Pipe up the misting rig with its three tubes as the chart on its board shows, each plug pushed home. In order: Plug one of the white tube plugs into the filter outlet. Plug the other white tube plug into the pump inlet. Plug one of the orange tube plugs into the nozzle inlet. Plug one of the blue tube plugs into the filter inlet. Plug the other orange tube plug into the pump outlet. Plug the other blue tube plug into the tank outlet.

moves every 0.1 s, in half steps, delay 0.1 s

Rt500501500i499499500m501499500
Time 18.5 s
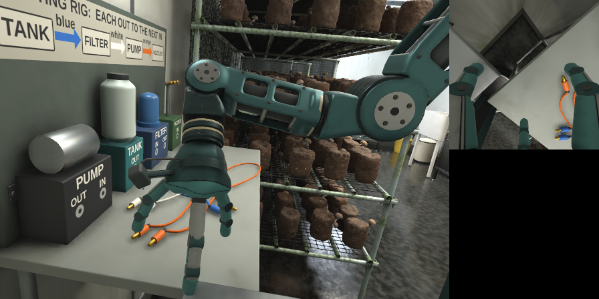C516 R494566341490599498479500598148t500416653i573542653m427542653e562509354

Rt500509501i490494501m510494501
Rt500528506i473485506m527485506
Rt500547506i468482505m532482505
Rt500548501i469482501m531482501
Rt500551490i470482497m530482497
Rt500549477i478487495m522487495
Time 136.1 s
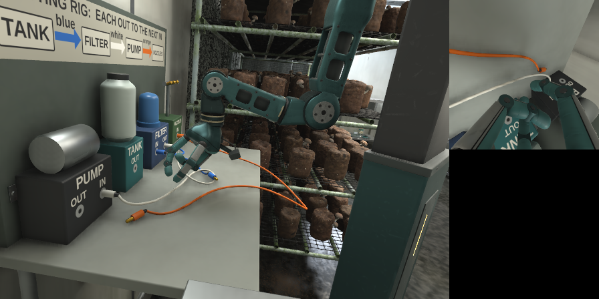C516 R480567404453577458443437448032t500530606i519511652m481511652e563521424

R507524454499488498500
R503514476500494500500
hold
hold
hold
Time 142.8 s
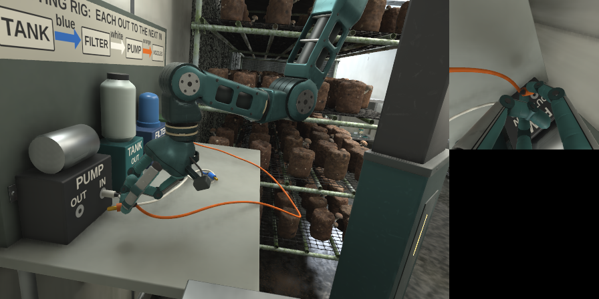C516 R465565365443579479426439473022t500530606i512507654m487508655e541514407

R480496502498534509500
R481496508498532509500
R484496509498530507500
R486496510500526506500
R490500509499520504500
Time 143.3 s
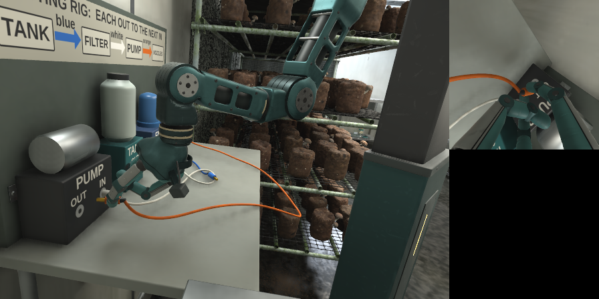C516 R460564366434575496425434496022t500530606i511507654m487508655e540513404

R493500506499514504500
hold
R500500500500502500500
R500500500
hold
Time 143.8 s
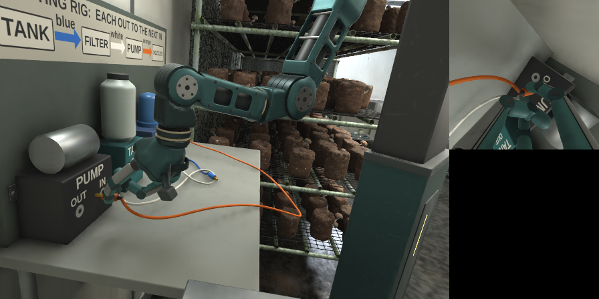C516 R458563368432573503427432504022t500530606i511507654m486508655e539513404

hold
hold
hold
R498510494500504500500
R494520487501508498500
R491526482501508498500
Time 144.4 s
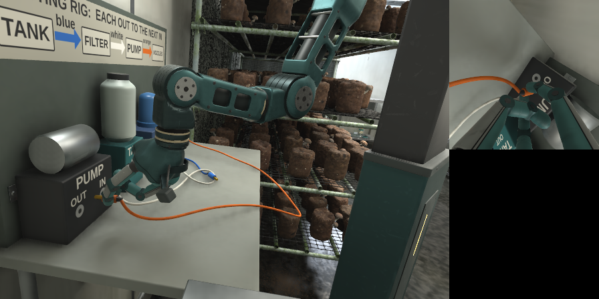C516 R458565367432573505427432505022t500530606i511506654m486508655e539512403

R489524482499508498500
R486520487499508498500
R483514490499508498500
R484510494
R485506498500504500500
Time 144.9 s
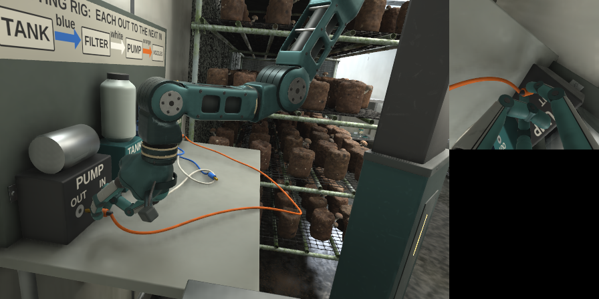C516 R454570364434575510426433510022t500530606i511506654m486508655e533508398

R485500500
R488500501500502500500
R490500501
R490498501
hold
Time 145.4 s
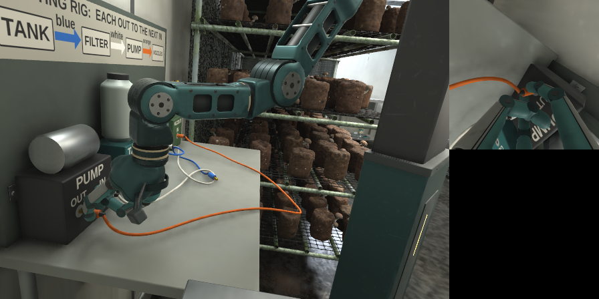C516 R451571364434575511426433512022t500530606i511506654m486508655e530506397

R498500501
hold
hold
R494500502
R488498501
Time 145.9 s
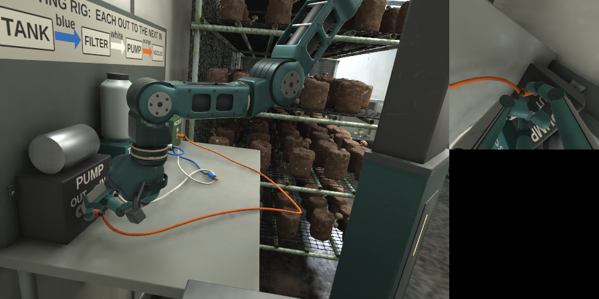C516 R451571364434575511426433511022t500530606i511506654m486508655e529506397

R484498503
R482498501
R484498501
hold
R494500500
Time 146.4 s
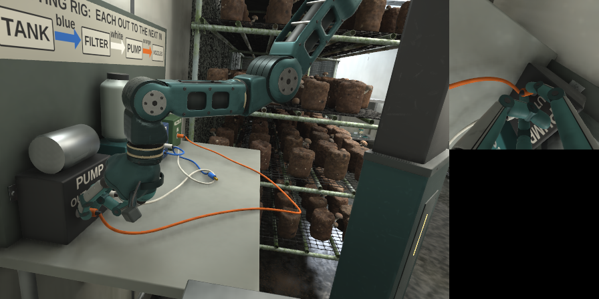C516 R449570364435575511426434511022t500530606i511506654m486508655e527504396

R498500501
hold
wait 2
Ri491495495m510494495
Ri512507500m497502500
Ri513508498m495503500
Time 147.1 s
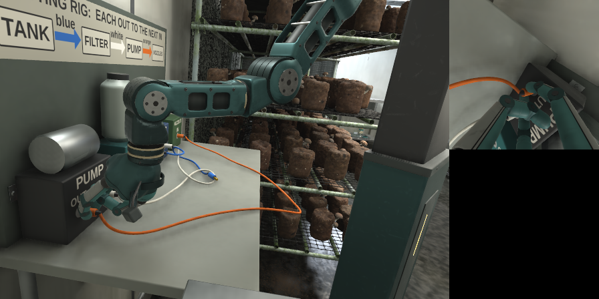C516 R449570364434575511426434511022t500530606i511506654m486508655e528505396

R498500499i513507498
Ri505503500
Ri498499501m500500499
Ri496497501m500500498
hold
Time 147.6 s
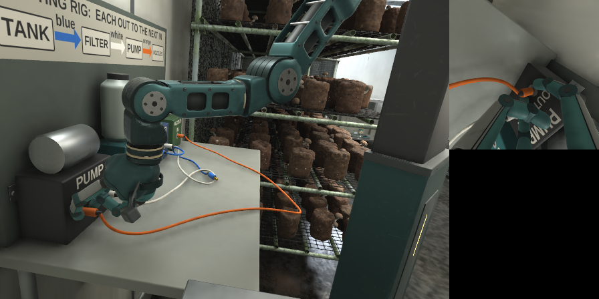C516 R449571364434575511426433512035t500530606i523513653m482511655e528504396

hold
Rm499500499
hold
hold
R511502501500496500500
R521504502499494502500
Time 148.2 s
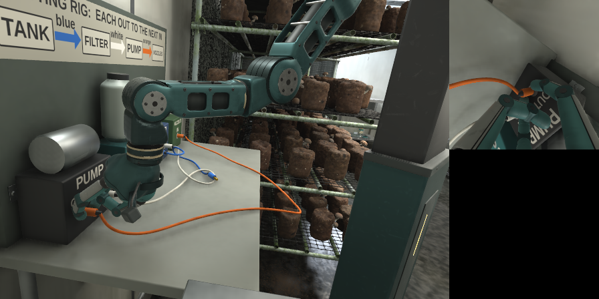C516 R449570364434575511426433511032t500530606i519511653m482511653e528504396

R524506503499494502500
R518504503501496502500
R509502502
hold
R500500500
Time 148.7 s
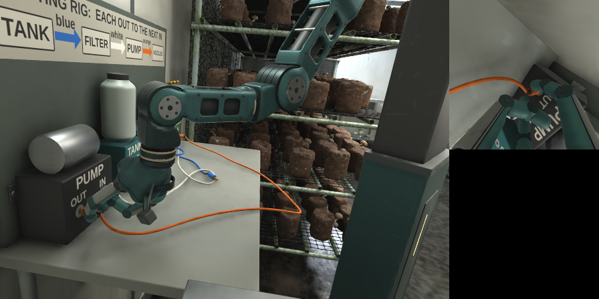C516 R453571365433574508427432509032t500530606i519511653m481511653e533508399

hold
Ri491495500m509495500
Ri477487490m522487490
Ri479488489
Ri483490488m518490487
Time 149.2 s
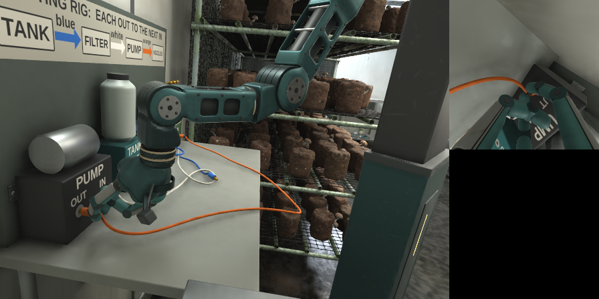C516 R453571365433574508427432509019t500530606i510506652m490506651e533508399

Ri475486480m525486480
hold
Ri476486481m524486481
Rm524486482
hold
hold
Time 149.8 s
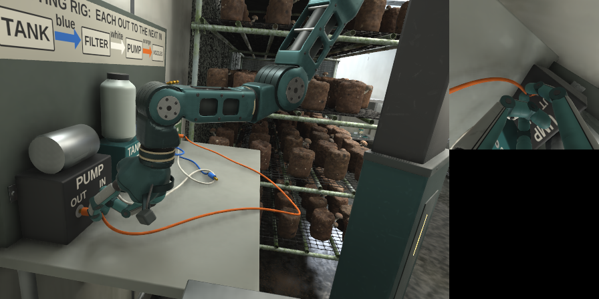C516 R453572365433574508427433509018t500530606i510506651m491505650e533508399

R489498499
R479496498
R469494501
R463492502
R460492499
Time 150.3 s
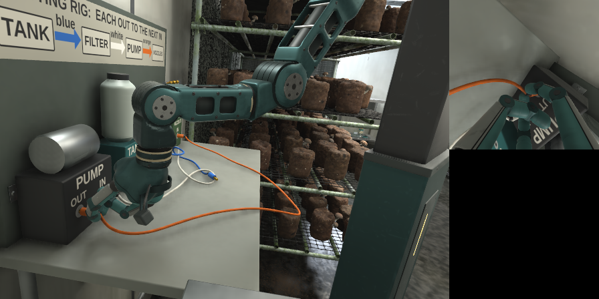C516 R452572364434575508426434508017t500530606i509505650m491505650e530506398

R460494497
R463488500
R461486503
R460486505
R461486509
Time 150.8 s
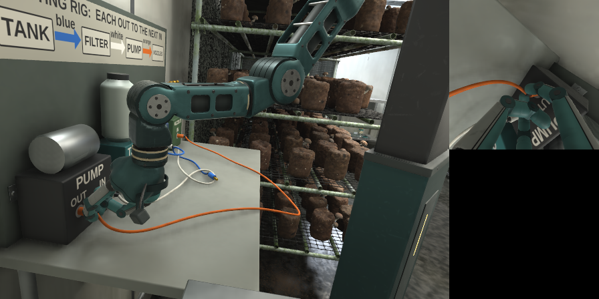C516 R451572364435576508425435508017t500530606i509505650m491505649e528505397

R459490510
R459494510
R460496507
R464496504
R480496502
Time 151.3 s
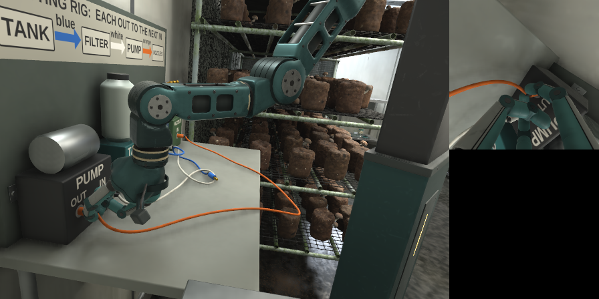C516 R451572364434575508425434508017t500530606i509505650m491505649e528505397

R498496501
R502496501
R501496502
R501496502
hold
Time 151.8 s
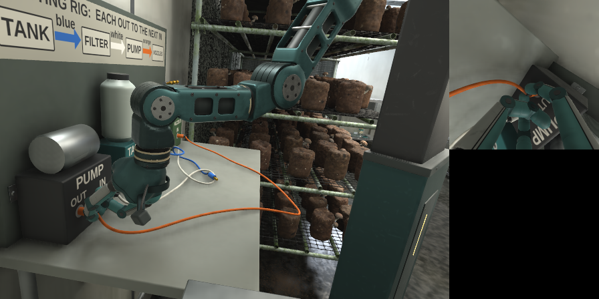C516 R451572364433574508426433509017t500530606i509505650m491505650e531507398

Ri493496494m508495493
Ri513507498m487507498
hold
Ri513507497m487507497
Ri507504502m492505502
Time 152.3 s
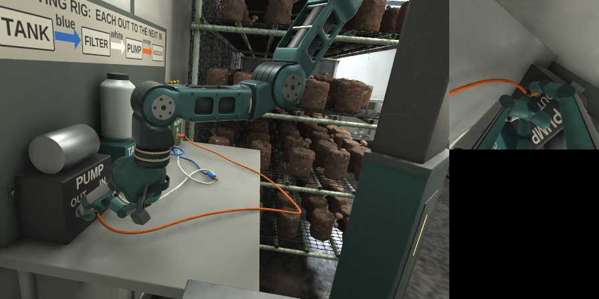C516 R451571365433574508427432509032t500530606i519511648m481511648e531507398

Ri500500504m499501504
Ri497498504m503498505
Ri496498502
Ri497498501
hold
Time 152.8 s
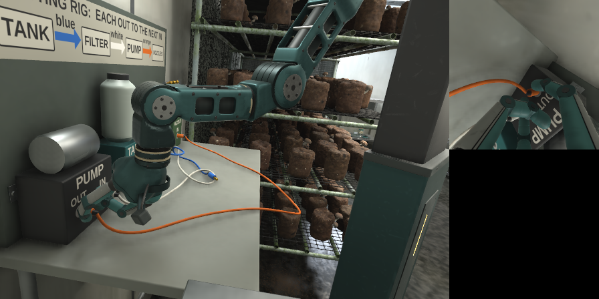C516 R451572364433574508427432509034t500530606i520512652m480512652e531507398

hold
R506484500
R511470503500498500500
R517468508500486500500
R520476513500472500500
R522484519500464500500
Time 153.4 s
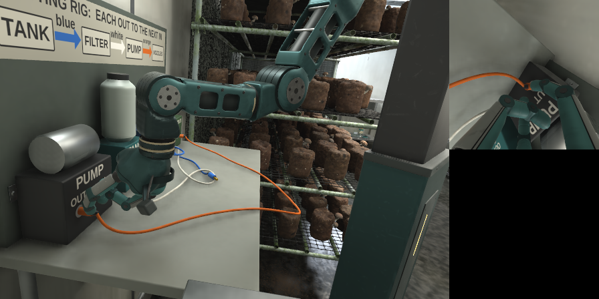C516 R453567365433574505427432506032t500530606i519511652m481511652e534509400

R519488524500462500500
R518492526500462500500
R518494526502460499500
R519496528502460499500
R518496532502462499500
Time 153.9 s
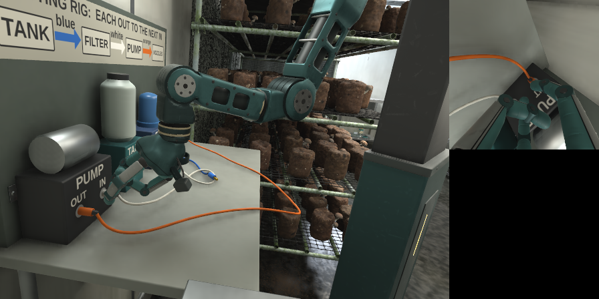C516 R458564370435574483428433481032t500530606i519511652m481511652e541514408

R521498536499462498500
R521498536499462498500
R519498538502462499500
R520500540502460499500
R521500542502460499500
